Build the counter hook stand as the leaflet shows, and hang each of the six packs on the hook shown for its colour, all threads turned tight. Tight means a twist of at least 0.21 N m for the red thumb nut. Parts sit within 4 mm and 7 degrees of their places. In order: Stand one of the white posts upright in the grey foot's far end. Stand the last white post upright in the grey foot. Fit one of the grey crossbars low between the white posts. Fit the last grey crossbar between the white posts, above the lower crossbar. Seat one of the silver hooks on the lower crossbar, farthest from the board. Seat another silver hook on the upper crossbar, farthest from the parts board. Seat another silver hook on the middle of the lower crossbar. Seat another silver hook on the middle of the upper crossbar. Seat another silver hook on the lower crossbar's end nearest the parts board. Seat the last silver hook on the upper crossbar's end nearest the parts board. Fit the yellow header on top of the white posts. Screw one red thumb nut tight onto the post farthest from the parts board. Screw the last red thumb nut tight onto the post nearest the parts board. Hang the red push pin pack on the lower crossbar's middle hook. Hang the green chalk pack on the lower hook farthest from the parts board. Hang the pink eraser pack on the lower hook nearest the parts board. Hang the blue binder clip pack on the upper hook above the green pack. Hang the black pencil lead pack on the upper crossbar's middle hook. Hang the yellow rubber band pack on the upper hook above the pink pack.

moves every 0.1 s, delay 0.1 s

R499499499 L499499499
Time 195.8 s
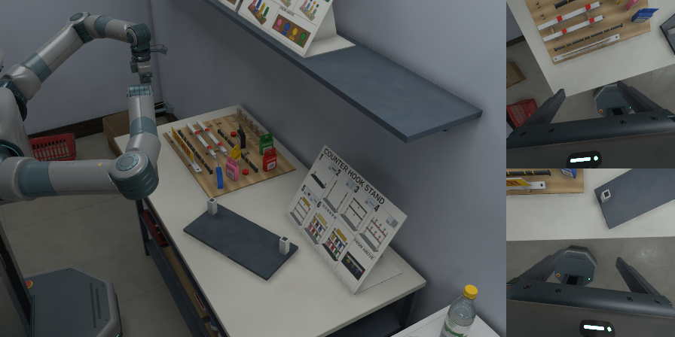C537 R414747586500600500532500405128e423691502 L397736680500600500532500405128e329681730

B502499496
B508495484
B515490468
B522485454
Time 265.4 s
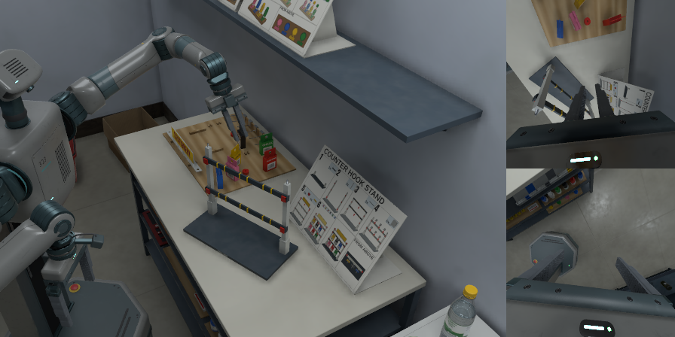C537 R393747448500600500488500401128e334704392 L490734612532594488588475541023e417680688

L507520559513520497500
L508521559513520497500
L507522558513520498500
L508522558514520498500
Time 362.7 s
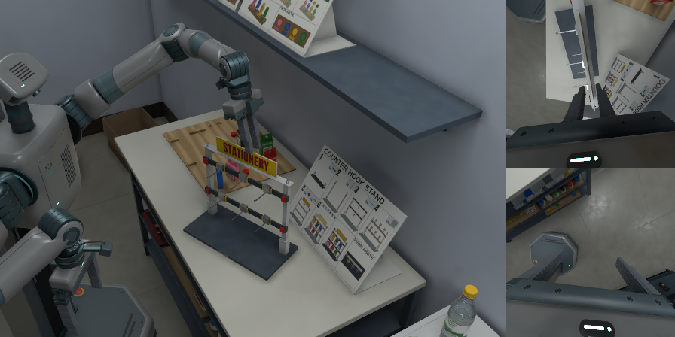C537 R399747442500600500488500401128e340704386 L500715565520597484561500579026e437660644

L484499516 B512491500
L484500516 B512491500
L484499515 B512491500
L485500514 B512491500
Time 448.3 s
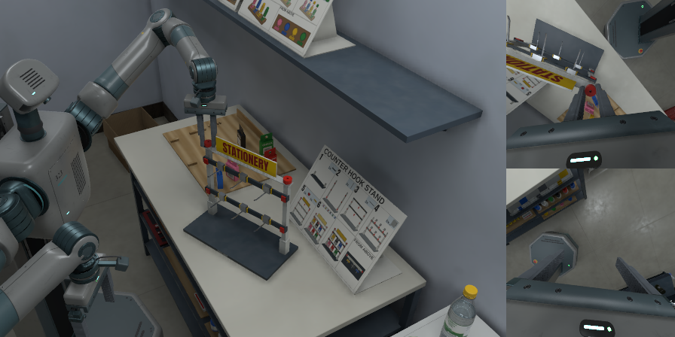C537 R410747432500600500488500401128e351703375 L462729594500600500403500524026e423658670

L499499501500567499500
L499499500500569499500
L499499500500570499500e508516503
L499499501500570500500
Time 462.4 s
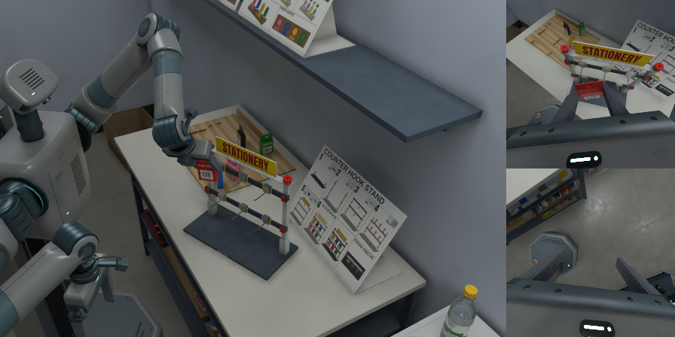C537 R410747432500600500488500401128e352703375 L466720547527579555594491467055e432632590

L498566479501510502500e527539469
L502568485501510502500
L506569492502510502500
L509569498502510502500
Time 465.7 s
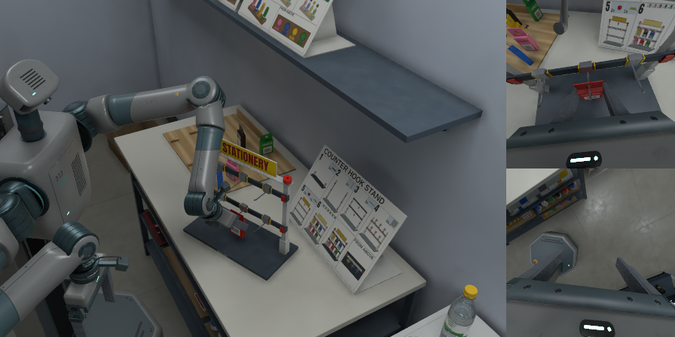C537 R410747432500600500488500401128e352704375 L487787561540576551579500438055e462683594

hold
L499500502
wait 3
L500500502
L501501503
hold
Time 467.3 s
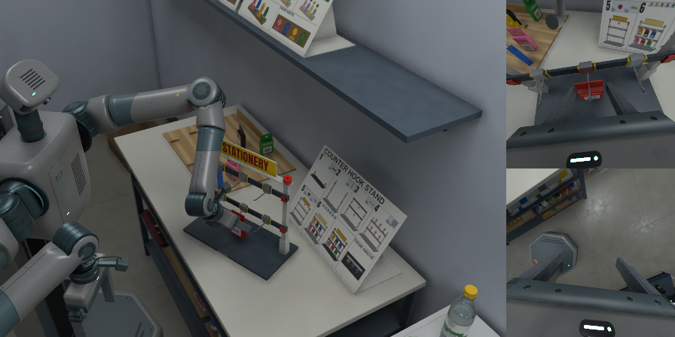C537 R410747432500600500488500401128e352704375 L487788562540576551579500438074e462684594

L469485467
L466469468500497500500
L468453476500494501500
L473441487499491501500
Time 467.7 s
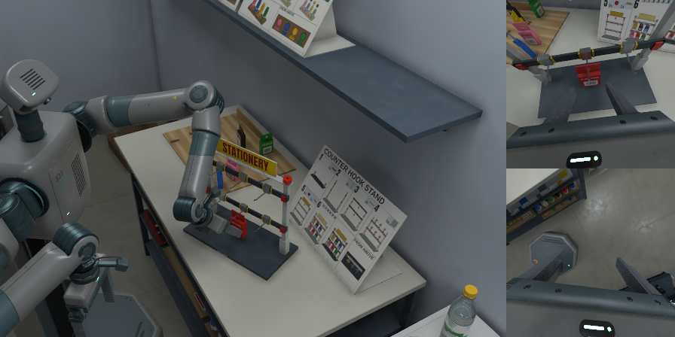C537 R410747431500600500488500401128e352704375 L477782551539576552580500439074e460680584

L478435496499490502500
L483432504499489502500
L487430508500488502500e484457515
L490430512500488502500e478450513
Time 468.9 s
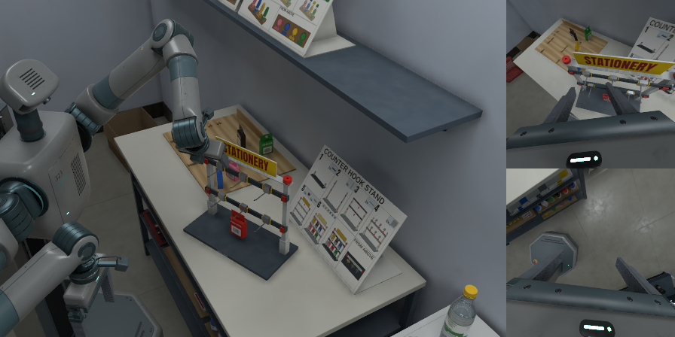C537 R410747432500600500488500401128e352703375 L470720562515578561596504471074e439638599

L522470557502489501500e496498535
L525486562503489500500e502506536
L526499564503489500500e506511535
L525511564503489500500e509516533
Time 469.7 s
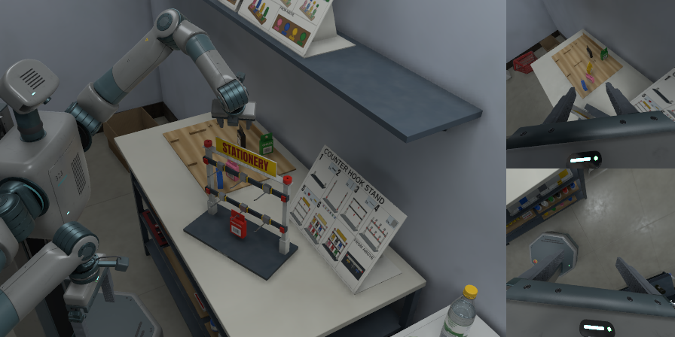C537 R410747432500600500488500401128e351704375 L486714602496575566600506498074e439643625

L519530561504490500500
L518530561504490500500
L518531561504490500500e511526521
L517531561505490499500e511526518
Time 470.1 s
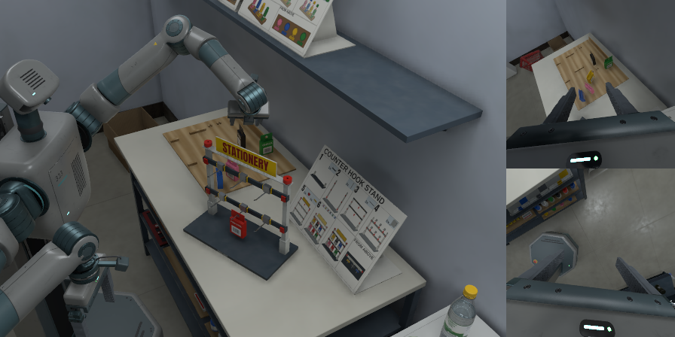C537 R410747432500600500488500401128e351704375 L492723620489572568599507509074e442650632

L517532561505490499503e511527516
L516532561505490499500
L515532561505490499500
L515532561505491499500e512539519
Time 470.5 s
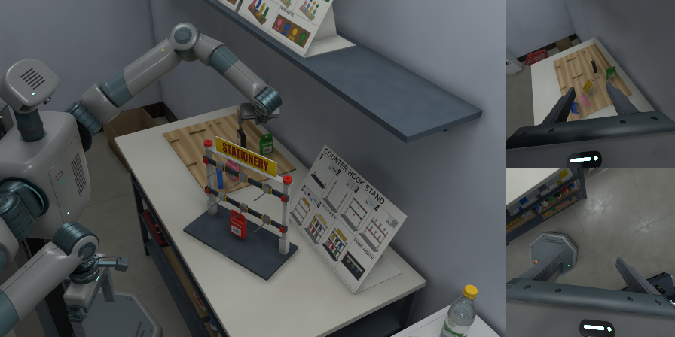C537 R410747432500600500488500401128e351703375 L499735642479568570597506523077e446661639

L514532560506491499500e513543518
L514533560506491500500e513547516
L513534560506491499500e513549514
L513535559506491499500e512552511
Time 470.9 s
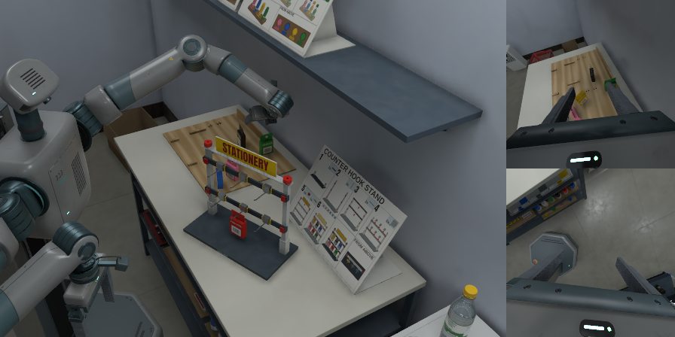C537 R410747432500600500488500401128e351703375 L504744659472564571594504533077e449672644

L512536559506492499500e512554508
L511539557506493499500e512555503
L510542553505495499500e510555501
L508545545e509552499
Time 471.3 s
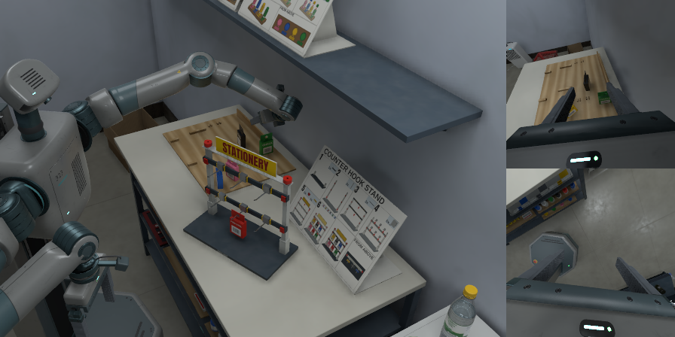C537 R410747432500600500488500401128e351704375 L508757679464560572590502543077e453689648

L507546536e507548496
Re504501500 L504540524e505542496
L502531513e505533496
Re502500500 L501519505
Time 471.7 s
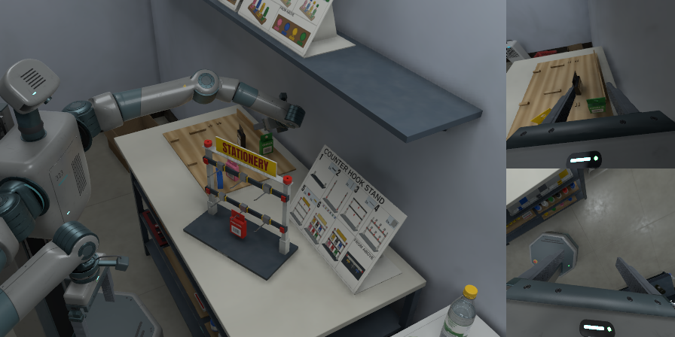C537 R410747432500600500488500401128e351704375 L511771692462558572589500546077e455704647

hold
hold
hold
hold
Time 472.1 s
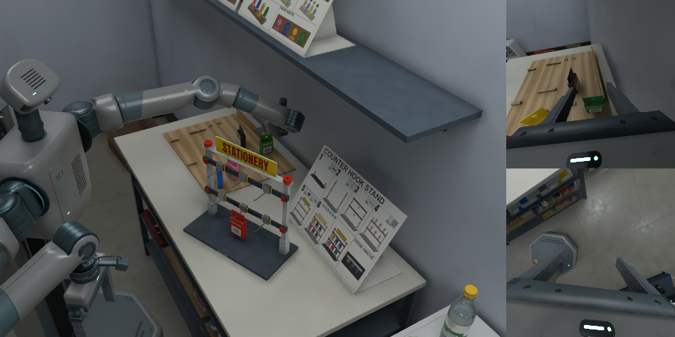C537 R410747432500600500488500401128e351704375 L511776693463558573589500545077e455708647

hold
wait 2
L498499499
hold
hold
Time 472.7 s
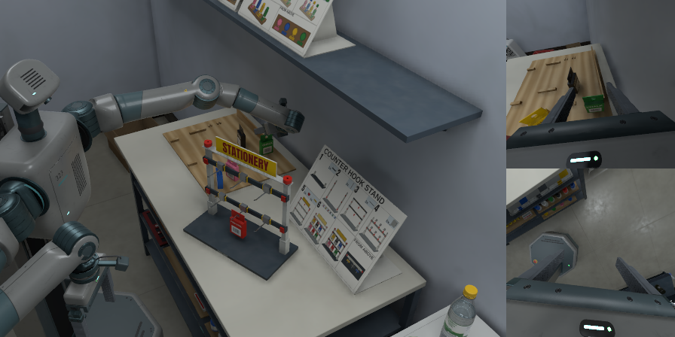C537 R410747432500600500488500401128e351704375 L511776693463558573589500545077e455708647

hold
L500506500
L500513500
L500521499
L500526500
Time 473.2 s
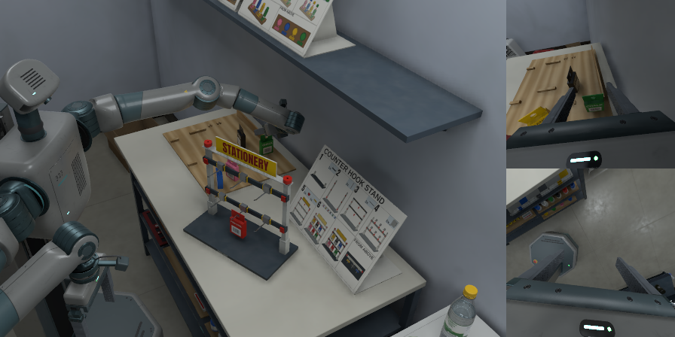C537 R410747432500600500488500401128e351704375 L511778693463558573589500545077e456710647

L500530500
L500532500
L499529500
L499524500
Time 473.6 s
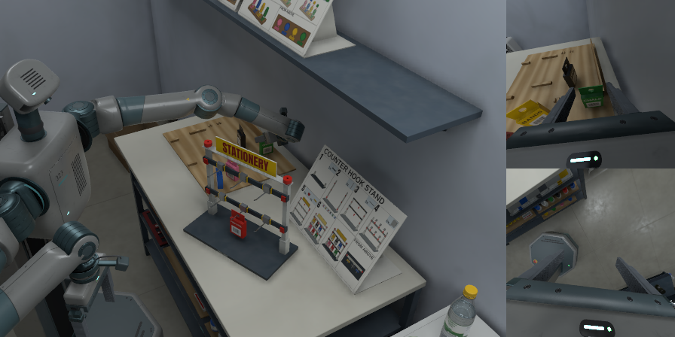C537 R410747432500600500488500401128e351704375 L512788693463558573589500545077e457717643

L499515500
hold
hold
L498500500500500500497
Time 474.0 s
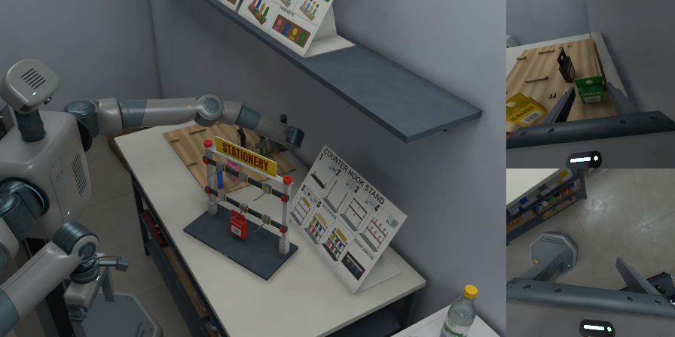C537 R410747432500600500488500401128e351704375 L512794693463558573589500545077e458723640

hold
L498499501500500500497
L498499501500500500497
L498499501500500499497
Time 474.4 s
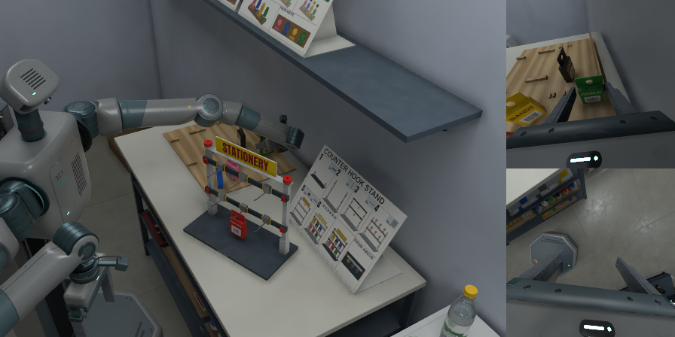C537 R410747432500600500488500401128e351704375 L512794693463558573589500545071e458723640

L499499500500500499497
L499499500500500500497
L499499500500500500497
L498499500500500500497
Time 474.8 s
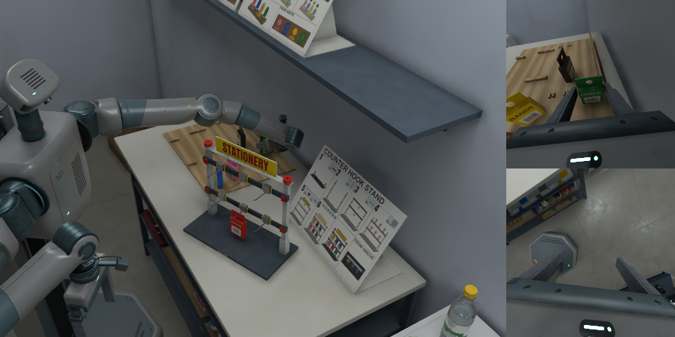C537 R410747432500600500488500401128e351704375 L512794693464558573589499545067e457722641

L498499500500500500497
L498499500500500500497
L498499500500500500497
L498499500500500500497
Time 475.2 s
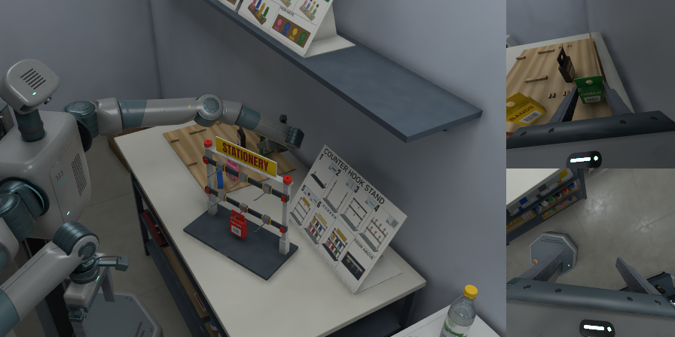C537 R410747432500600500488500401128e351704375 L512794693463558573589500545061e457723640

L498499500500500500497
L499499501499500500497
L499499501499500500497
hold
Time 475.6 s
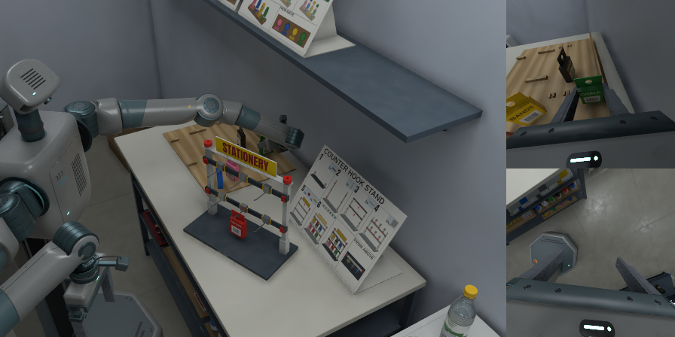C537 R410747432500600500488500401128e351704375 L512794693463558573589500545056e457723640

L498499500
L498497500
L498490500
L498478500
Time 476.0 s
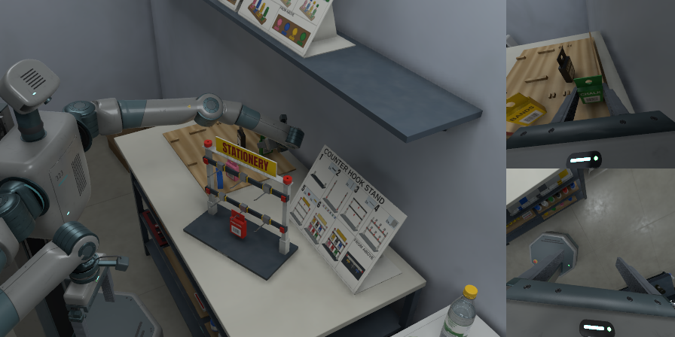C537 R410747432500600500488500401128e351704375 L512794693463558573589500545055e457722641

L498461500
L497446499
L495436496
L493431492500500499500
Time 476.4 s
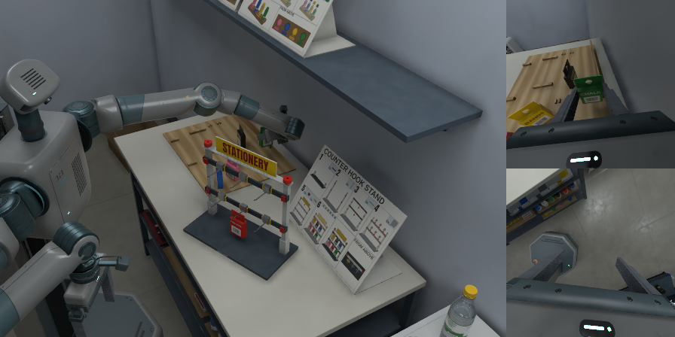C537 R410747432500600500488500401128e351704375 L511779692464558573589500545055e456710647

L490430487498503498500
L489431483496507496500
L487432479495509495500
L486434476495511494500
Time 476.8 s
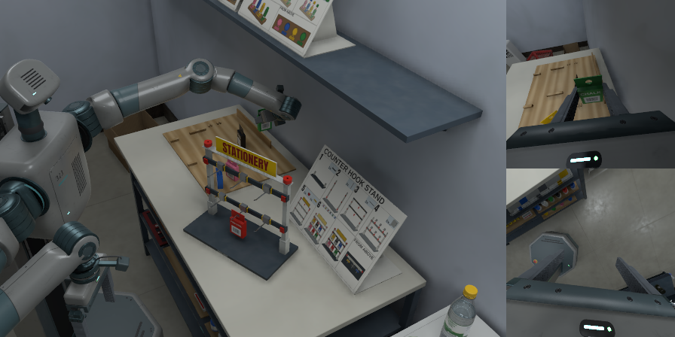C537 R410747432500600500488500401128e351704375 L509759688469561573592498540055e451696654

L485436471495511494500
L484438467495512495500
L484441463496512495500
L483442460496512495500
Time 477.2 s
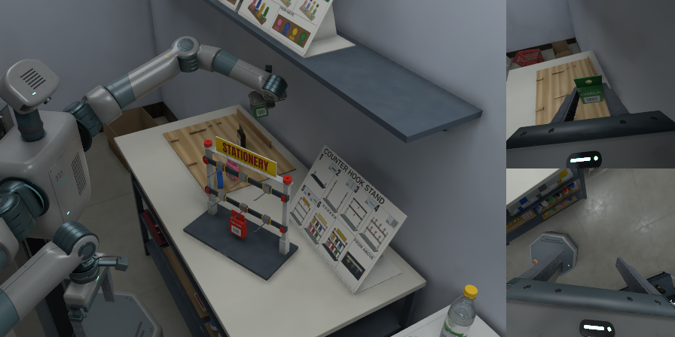C537 R410747432500600500488500401128e351704375 L505738678484567573596493527055e440680664

L483445457497511495500e482467503
L483447454497512495500e483460495
L483450451498512495500e485457489
L483453447498512496500e485453482
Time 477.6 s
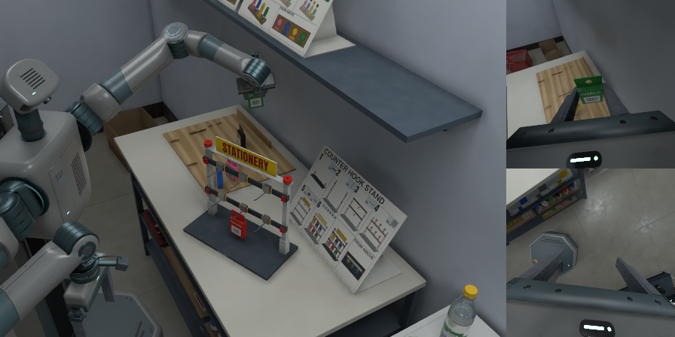C537 R410747432500600500488500401128e351703375 L500720664499570572598488514055e433668667

L483456444498511496500e489457478
L483460441499511497500e490456472
L484464439499511497500e491458468
L484468437500511497500e495462465
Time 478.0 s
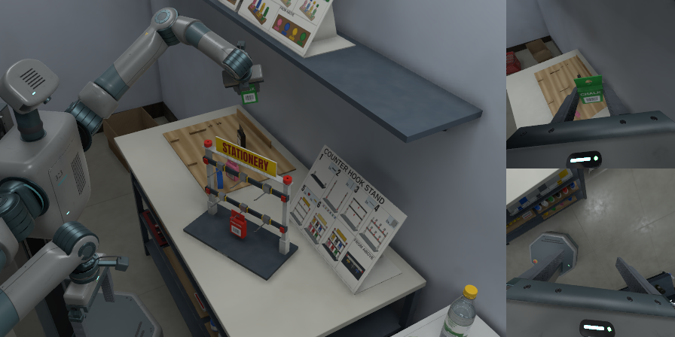C537 R410747432500600500488500401128e352703375 L494704643514570570598482499055e427650658

L484472435501511497500e498467462
L485476433501511498500e497464455
L487482432501511498500e498466451
L487486431501510499500e501472449
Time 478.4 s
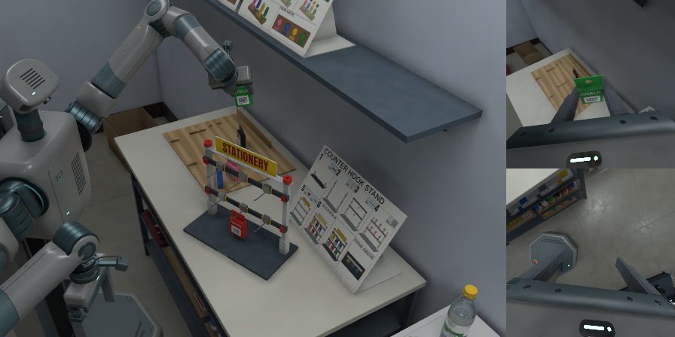C537 R410747432500600500488500401128e352703375 L489696621525569568597479486055e425638645

L488492430502510499500e507481448
L489497429502510499500e505480442
L491504429503510500500e503480436
L492508430503510500500e504485435
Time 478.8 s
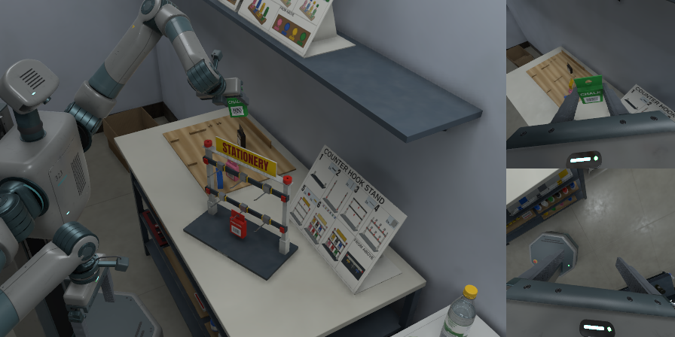C537 R410747432500600500488500401128e352703375 L486694600532567567595479476055e426632631

L493514431503509501500e509495436
L495519432503509501500e513503438
L496525434503509501500e515509438
L497530436503509501500e516514438
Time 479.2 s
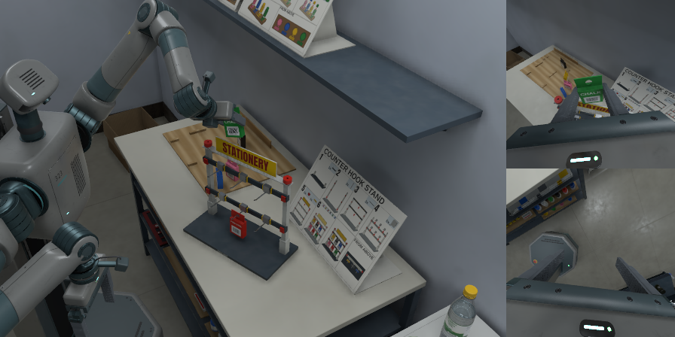C537 R410747431500600500488500401128e352703375 L485699576539564566592481465055e428629610

L498534438504509502500
L499539441504509502500
L501543445504508503500
L502548448504508503500
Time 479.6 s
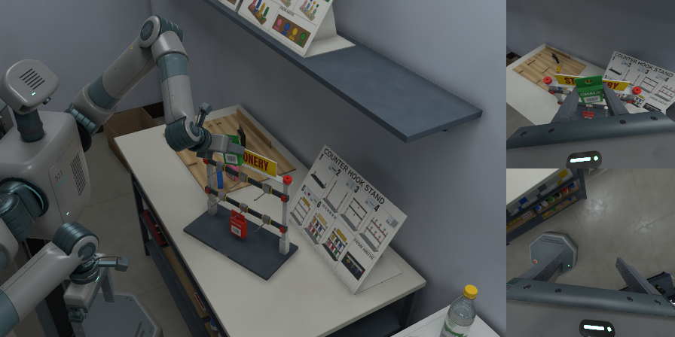C537 R410747431500600500488500401128e352703375 L485713553544562565588486454055e435636585

L503552453505508503500
L504556457505508503500e514540446
L505559462505508503500e515545451
L506562467505508503500e518551458
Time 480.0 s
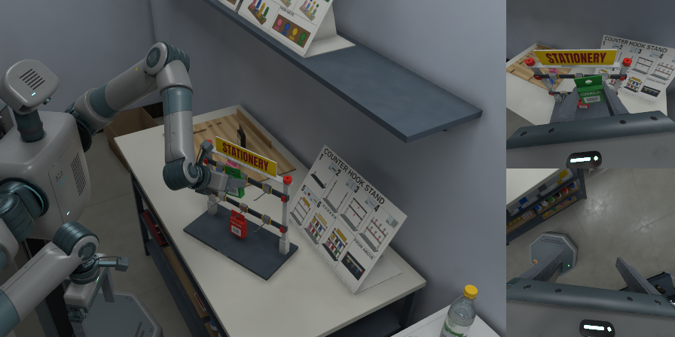C537 R410747432500600500488500401128e352703375 L486728539547560565585491447055e439646571

L507565473505508503500
L508567479504507503500
L509568487503505503500
L510569494e521562487
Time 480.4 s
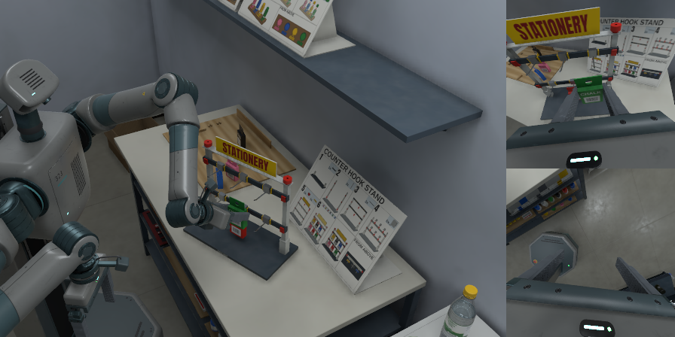C537 R410747432500600500488500401128e352703375 L489750530550558565580498441055e445662559

L512569502e522563495
L514569510e523564505
L516563517e521559511
L516555521e518551515
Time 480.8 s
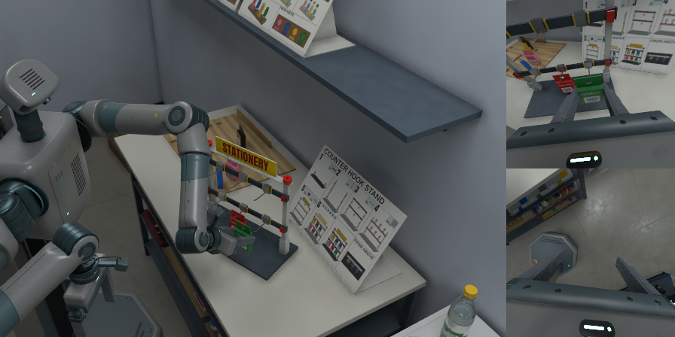C537 R410747432500600500488500401128e352703375 L494773531550558565580500439055e452682556

L514541520
L511528517
L506515511
hold
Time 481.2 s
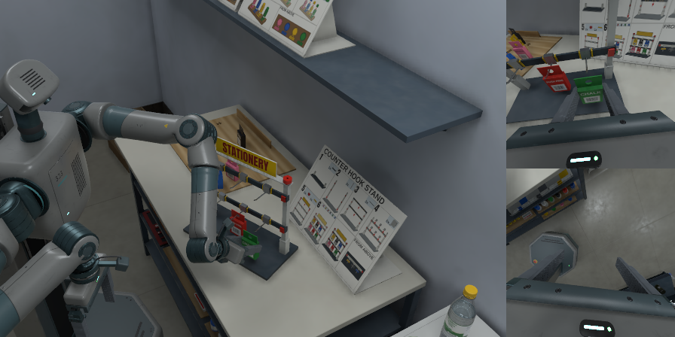C537 R410747432500600500488500401128e352703375 L499788537550557565579500439055e457696561

hold
hold
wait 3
L500499502
hold
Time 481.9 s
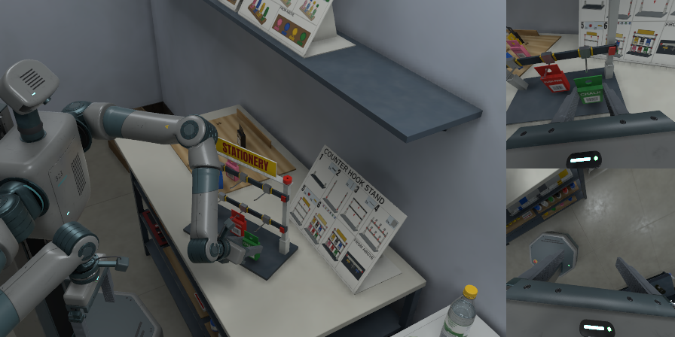C537 R410747432500600500488500401128e352703375 L499788538550558565579500439055e457697561

hold
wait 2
L500495503
L501492504
L502489505
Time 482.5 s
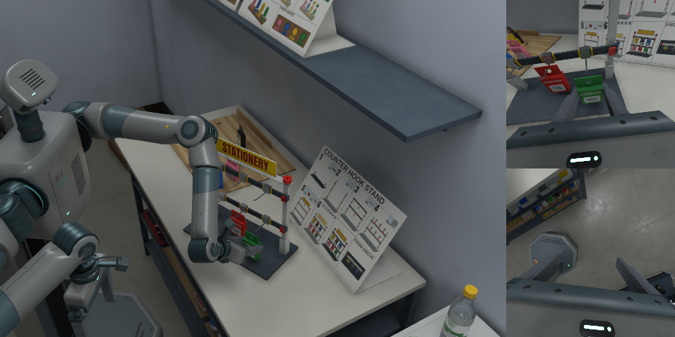C537 R410747432500600500488500401128e352703375 L499788538550558565579500439055e457697561

L503489506501500500500
L505491508
L507495511
L508499513
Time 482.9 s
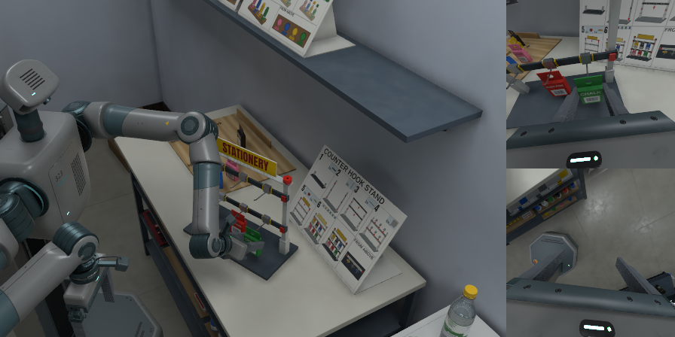C537 R410747432500600500488500401128e352703375 L500785539550557565579500439055e458694563

L509502514
L510503515
L510503515
L509502513
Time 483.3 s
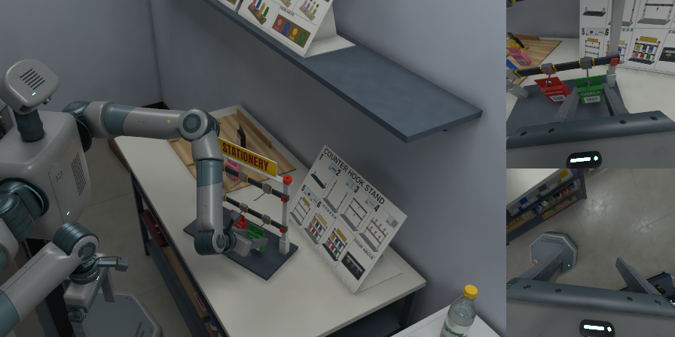C537 R410747432500600500488500401128e352703375 L503785544550557565579500439055e459694566

L506501510
L504500507
L502500505
hold
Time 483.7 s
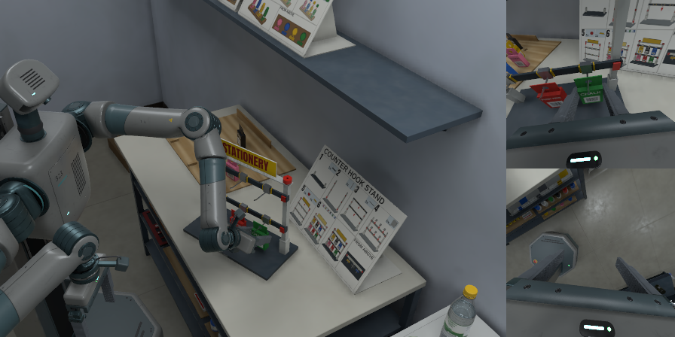C537 R410747432500600500488500401128e352703375 L506786547550557565579500439055e460694569

L500500502
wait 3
L499500501
L498501500
L498502500
